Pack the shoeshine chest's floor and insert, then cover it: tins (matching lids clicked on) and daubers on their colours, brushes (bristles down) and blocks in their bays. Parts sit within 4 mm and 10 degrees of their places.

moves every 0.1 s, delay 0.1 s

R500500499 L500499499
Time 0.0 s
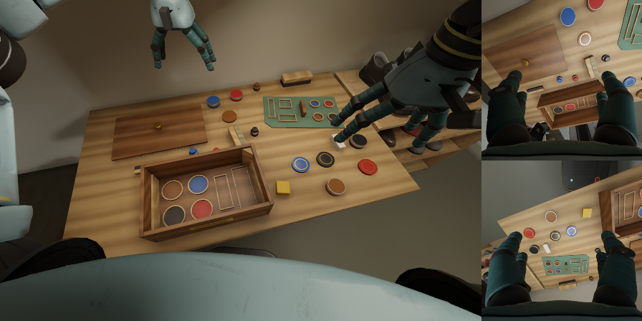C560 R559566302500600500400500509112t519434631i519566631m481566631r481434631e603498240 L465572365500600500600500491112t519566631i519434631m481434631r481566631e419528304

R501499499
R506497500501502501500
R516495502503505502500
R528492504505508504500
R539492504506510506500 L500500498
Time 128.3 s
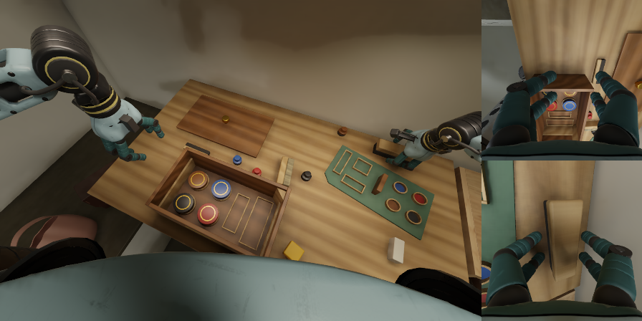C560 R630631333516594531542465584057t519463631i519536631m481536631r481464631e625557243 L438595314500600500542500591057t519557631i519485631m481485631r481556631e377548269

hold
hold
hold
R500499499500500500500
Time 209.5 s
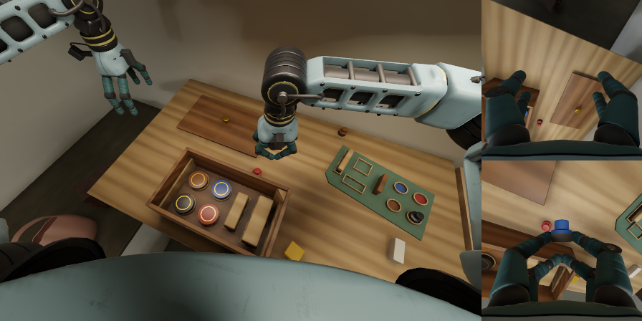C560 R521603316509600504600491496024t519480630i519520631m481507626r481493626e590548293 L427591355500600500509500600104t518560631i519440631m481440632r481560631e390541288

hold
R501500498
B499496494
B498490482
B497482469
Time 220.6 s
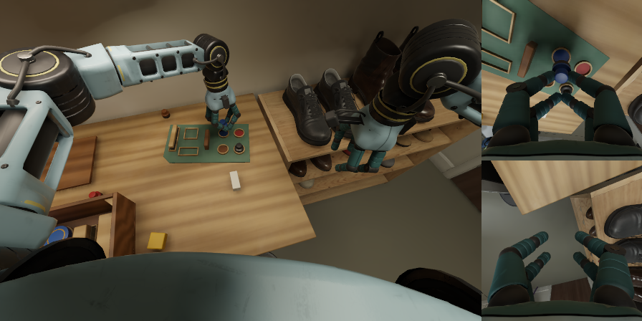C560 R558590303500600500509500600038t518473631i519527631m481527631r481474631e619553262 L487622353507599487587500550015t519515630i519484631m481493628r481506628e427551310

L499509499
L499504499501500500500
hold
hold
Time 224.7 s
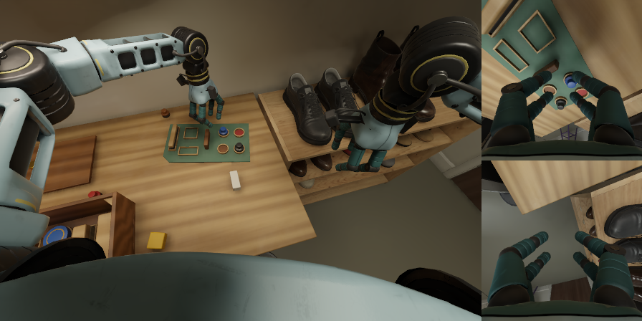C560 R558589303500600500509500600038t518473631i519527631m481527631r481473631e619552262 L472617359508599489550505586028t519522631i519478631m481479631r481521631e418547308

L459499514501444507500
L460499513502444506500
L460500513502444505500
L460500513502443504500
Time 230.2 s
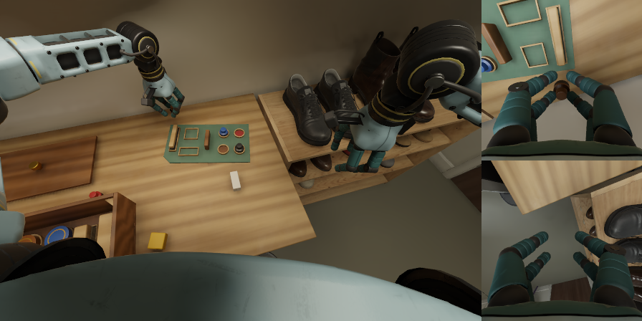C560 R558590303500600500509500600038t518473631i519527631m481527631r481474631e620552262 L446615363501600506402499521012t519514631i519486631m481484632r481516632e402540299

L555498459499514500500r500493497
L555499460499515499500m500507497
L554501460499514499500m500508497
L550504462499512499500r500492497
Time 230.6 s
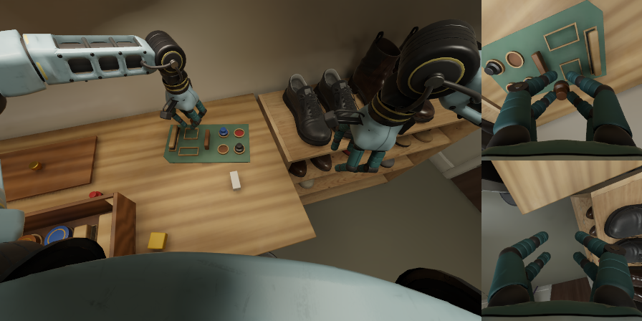C560 R558590304500600500509500600038t518473631i519527631m481527631r481474631e620552262 L465614349501600505407499537012t519514631i519486631m481484631r481515631e406538301

L544506467500509499500
L535509474500507499500
L526512480m500509497
L515517488499503500500r500491497
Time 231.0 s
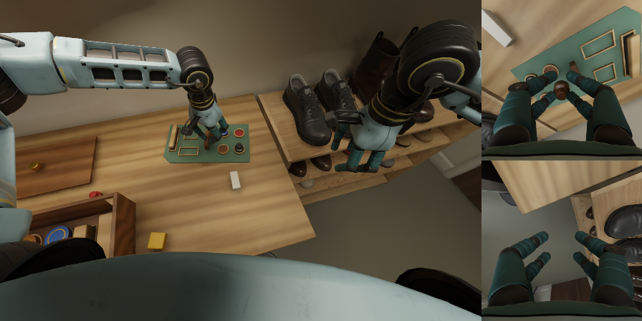C560 R558590304500600500509500600038t518473631i519527631m481527631r481474631e619552263 L480616338502600505412499547012t519514631i519486631m481484631r481515631e412539305

L507521493e509507505
L502520497m500510497e507507504
L500516499
L499509499r500490497
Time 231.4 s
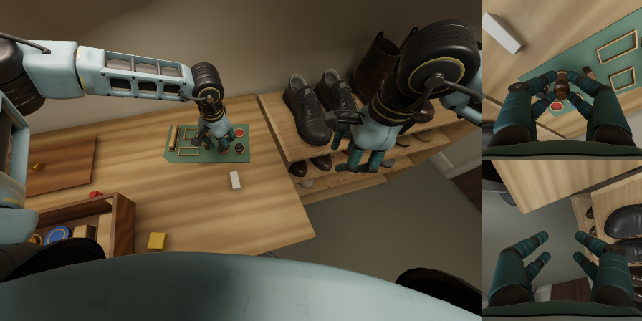C560 R558590304500600500509500600038t518473631i519527631m481527631r481474631e619552262 L483623336502600504413500549012t519514631i519486631m481485631r481515631e415541306

Lm500510496
L499500499m500511496
Lr500490496
Lr500489496
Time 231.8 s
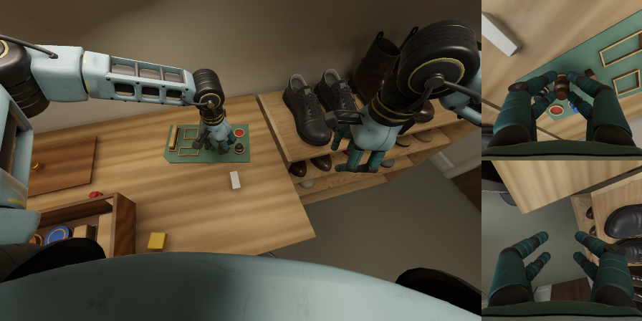C560 R558590303500600500509500600038t518473631i519527631m481527631r481474631e620552262 L482625336502600504413500549012t519514631i519486631m481485631r481515632e415542306

hold
Lm500511496
Lr500488496
Lm500512496
L499500499r500488495
L499504499m500512495
L498508498
L498510499m500513495r500488495
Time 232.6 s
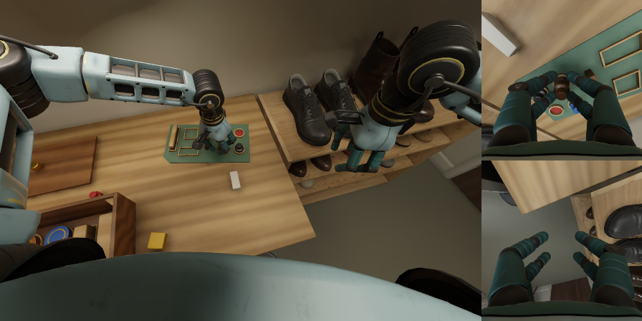C560 R558590304500600500509500600038t518473631i519527631m481527631r481474631e620552262 L482626336502600504413500549012t519514631i519486631m481485631r481515631e415542306

L499510499r500487495
L499509499
L499507499m500513495
L499504499
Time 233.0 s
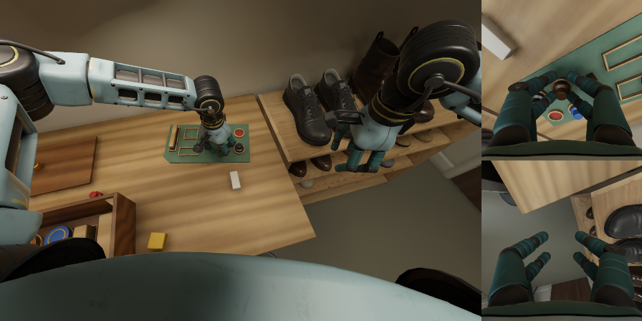C560 R558590303500600500509500600038t518473631i519527631m481527631r481473631e620552262 L482630336502600504413500549012t519514631i519486631m481485631r481515631e416544307

Lr500486495
L500500499m500514495
hold
L500500499500501500500
Lm500514494r500485494
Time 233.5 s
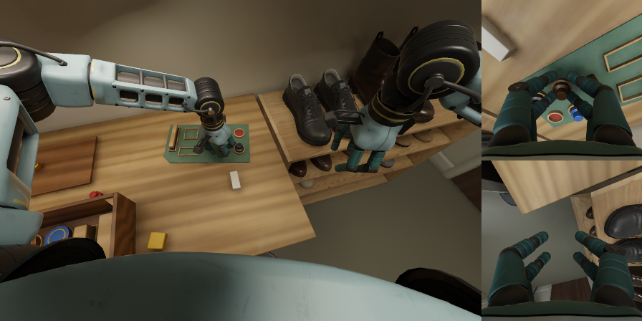C560 R558590304500600500509500600038t518473631i519527631m481527631r481474631e620552262 L482630336502600504413500549012t519514631i519486631m481485631r481515631e416544307

hold
hold
Lm500514494
hold
L499501499m500515494r500484494
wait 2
L499500499t500512500i500487500m500502496r500497496
L499499500m500499496r500499496
Lt500510500m500498497r500501496
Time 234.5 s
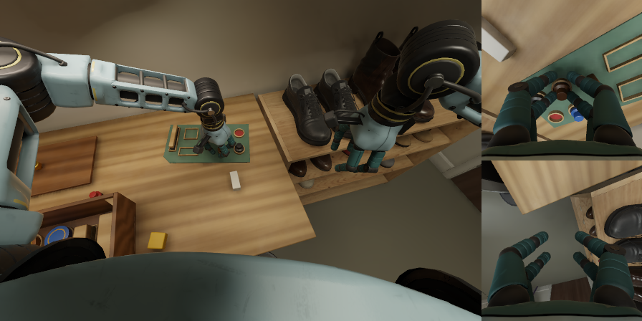C560 R558590304500600500509500600038t518473631i519527631m481527631r481474631e619552262 L482630336502600504413500550023t519520631i519481631m481484630r481516630e416544307

Lm500497499r500503498
L500494499m500496500r500504499
L500488498m500494502r500507502
L500482498500502500500m500493502r500508503
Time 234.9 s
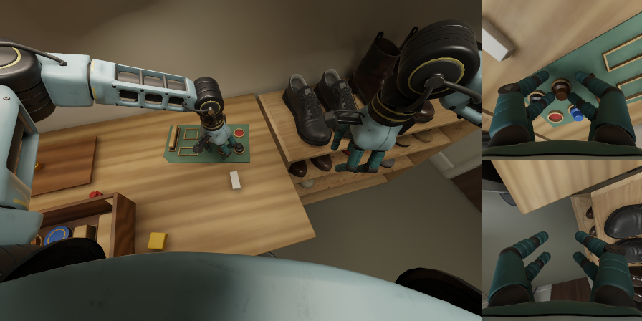C560 R558590303500600500509500600038t518473631i519527631m481527631r481474631e620552262 L482630336502600504413500550037t519526631i519474631m481481628r481518628e416544307

L500480497500506500500m500494502
L502481493500516501500
L505484487500528501500r500502501
L509489482500541502500
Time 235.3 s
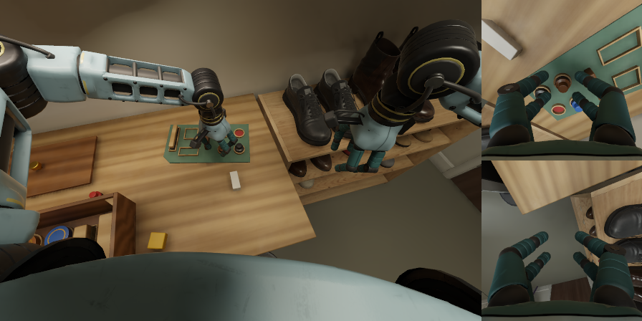C560 R558590303500600500509500600038t518473631i519527631m481527631r481474631e620552262 L482623335502600504419499559037t519526631i519473631m481474631r481526631e414541306

L511493478500550502500e505494501
L511496477500556502500
L510498478500558502500
L510499479500559502500
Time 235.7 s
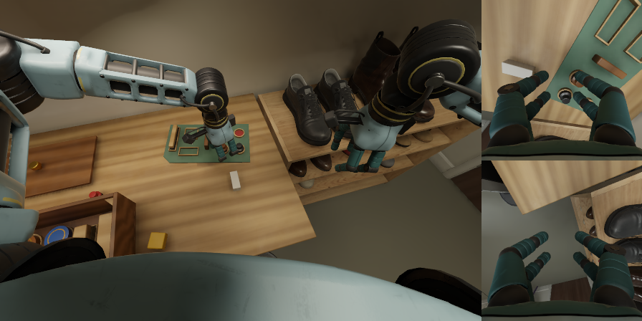C560 R558590304500600500509500600038t518473631i519527631m481527631r481474631e619552262 L486620328502600503459498591037t519526631i519473631m481474631r481526631e416539306

L510500479500559502500
L510501479500558502500
L510501479500558502500e508498503
L510502479500558501500e509499503
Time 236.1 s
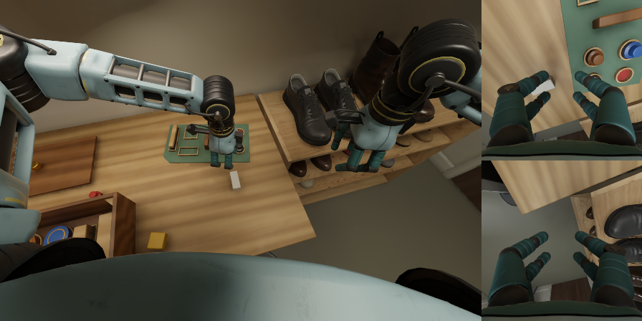C560 R558590304500600500509500600038t518473631i519527631m481527631r481474631e619552263 L490620320501600502536498593037t519526631i519473631m481474631r481527631e419539307

L510503478499557501500e510499503
L510506479499551501500
R499499499 L509508481499544501500
L507510485500533500500
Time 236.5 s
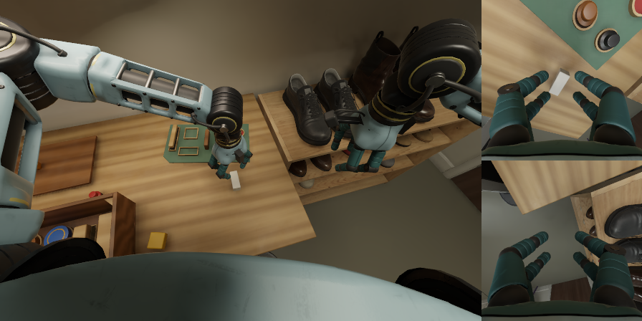C560 R558590304500600500509500600038t518473631i519527631m481527631r481474631e619552263 L493621313500600501586499551037t519526631i519473631m481474631r481527631e422539308

L504513490500524500500
L501514494500513500500
L500513498
L500508499
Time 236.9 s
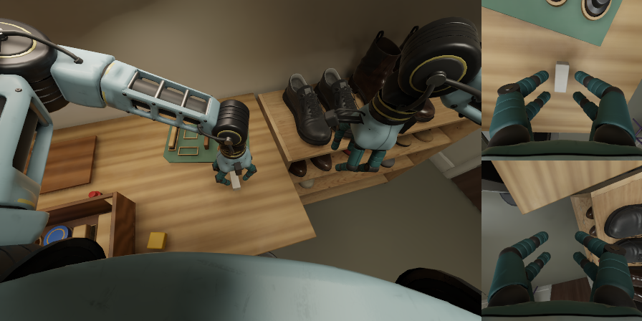C560 R558589304500600500509500600038t518473631i519527631m481527631r481474631e619552263 L495626310500600501597500526037t519526631i519473631m481474631r481527631e424542309

hold
hold
hold
hold
L498501498500503499500
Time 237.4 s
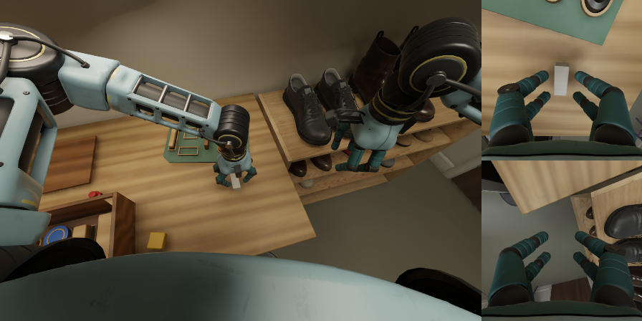C560 R558589304500600500509500600038t518473631i519527631m481527631r481474631e619552263 L495628310500600501597500525037t519526631i519473631m481474631r481527631e425542309

L498504498499505499500
L498508498499505500500
L499511499
L499512499
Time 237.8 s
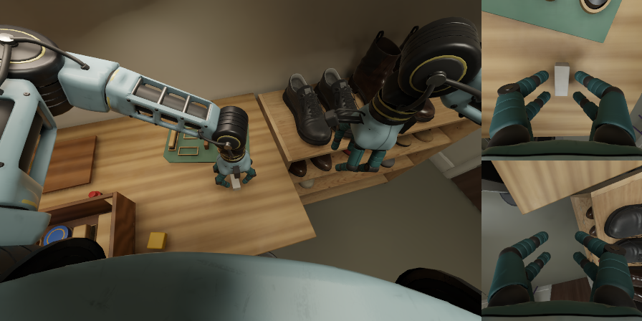C560 R558589304500600500509500600038t518473631i519527631m481527631r481474631e619552263 L495629310500600500598500521037t519526631i519473631m481474631r481527631e425544309

L500510499
L499506499
hold
L499500499
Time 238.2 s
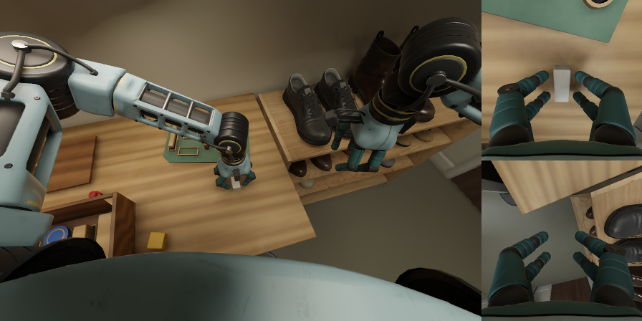C560 R558590304500600500509500600038t518473631i519527631m481527631r481473631e619552263 L495633310500600500598500520037t519526631i519473631m481474631r481527631e425545310

hold
hold
L500500499t500488500i500512500m500511500r500488500
L499501499
Lt500490500i500511500m500511500r500489500
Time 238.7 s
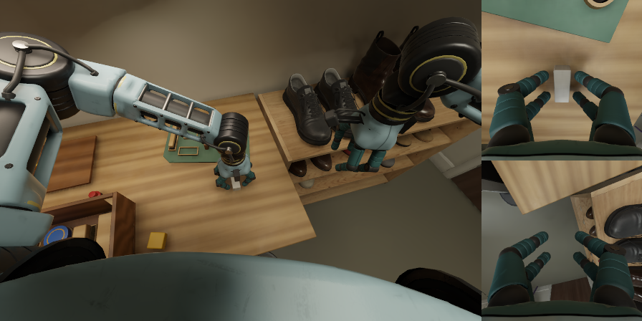C560 R558590304500600500509500600038t518473631i519527631m481527631r481473631e619552263 L495633309500600500598500520026t519521631i519478631m481478631r481522631e425545310

Lt500498499i500505498m500504499r500495498
Lt500494497i500511495m500509496r500490496
L499500499t500490496i500517493m500515494r500484493
L499495499t500490496i500516494m500515494
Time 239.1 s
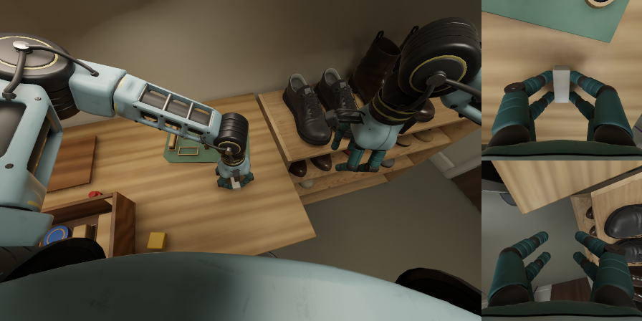C560 R558590304500600500509500600038t518473631i519527631m481527631r481474631e619552263 L495633309500600500598500521019t519517631i519482631m481482631r481518631e425545310

L499490499r500485494
L498483501500497500500
L496479502500494500500
L491477505500490500500
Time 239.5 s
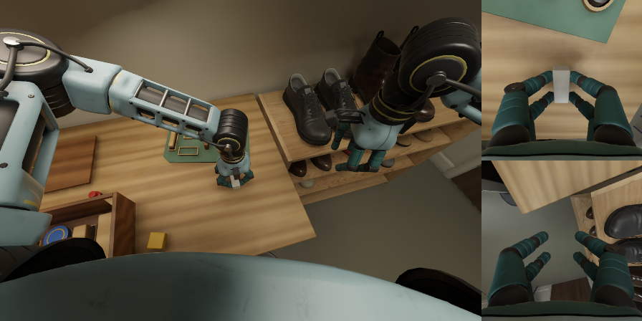C560 R558590304500600500509500600038t518473631i519527631m481527631r481474631e619552263 L494628310500600500597500523019t519517630i519482631m481482631r481517631e424543309

L485479509500486500500
L479481514500481500500
L473484518500475500500e475490490
L466486522500467500500e471491487
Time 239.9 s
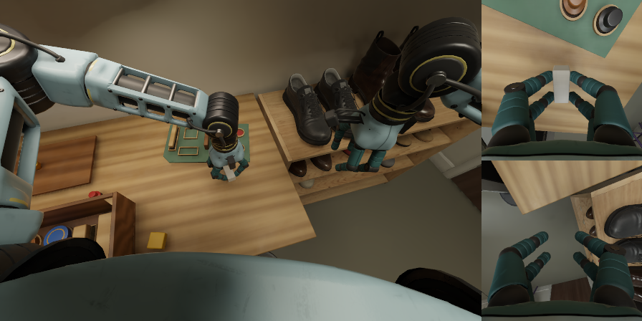C560 R558590304500600500509500600038t518473631i519527631m481527631r481474631e619552263 L488621314500600500590500543019t519517630i519482631m481482631r481517631e416540306

L460489526500460500500e469494485
L455491529500454500500e466497482
L453493531500451501500e469499482
L454495530500453501500e473501483
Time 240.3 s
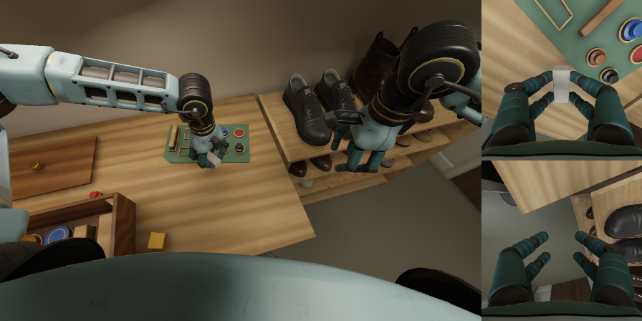C560 R558590304500600500509500600038t518473631i519527631m481527631r481473631e620552262 L474619324501600500556500583019t519517630i519482631m481482631r481517631e405538300

L458497528500457501500e478501485
L463500525500465501500
L468503521500472501500
L474506517500480501500
